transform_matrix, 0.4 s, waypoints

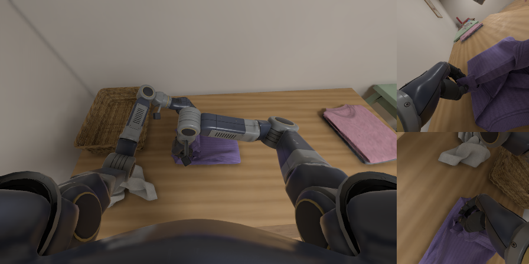R 323 39 895, 3 -43 -90, 2 90 -43, 0, tips 17 45 121, 21 61 126, 4 58 125, -13 54 122, -27 55 109. L 535 44 895, 3 -33 -94, -15 93 -33, 1, tips 19 -44 122, 24 -61 126, 4 -60 125, -12 -53 122, -27 -55 109. Base. Head 0 58. Camera 103 1 1442, 53 0 -85, 0 -100 0
right matrix: -0.999 0.022 0.031 0.323 0.006 0.901 -0.433 0.039 -0.037 -0.433 -0.901 0.895; gripper: 0.000; thumb: 0.017 0.045 0.121; index: 0.021 0.061 0.126; middle: 0.004 0.058 0.125; ring: -0.013 0.054 0.122; little: -0.027 0.055 0.109
left matrix: -0.988 -0.153 0.026 0.535 -0.153 0.931 -0.331 0.044 0.026 -0.331 -0.943 0.895; gripper: 0.001; thumb: 0.019 -0.044 0.122; index: 0.024 -0.061 0.126; middle: 0.004 -0.060 0.125; ring: -0.012 -0.053 0.122; little: -0.027 -0.055 0.109
base: 0.000 0.000 0.000
head: 0.001 1.013

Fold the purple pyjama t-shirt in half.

right matrix: -0.999 0.022 0.032 0.323 0.005 0.889 -0.457 0.054 -0.038 -0.457 -0.889 0.861; thumb: 0.020 0.071 0.107; index: 0.020 0.041 0.117; middle: 0.004 0.049 0.121; ring: -0.013 0.054 0.121
left matrix: -0.987 -0.160 0.028 0.535 -0.160 0.927 -0.340 0.057 0.029 -0.340 -0.940 0.861; gripper: 0.000; thumb: 0.020 -0.072 0.107; index: 0.020 -0.039 0.117; middle: 0.005 -0.049 0.120; ring: -0.012 -0.054 0.122
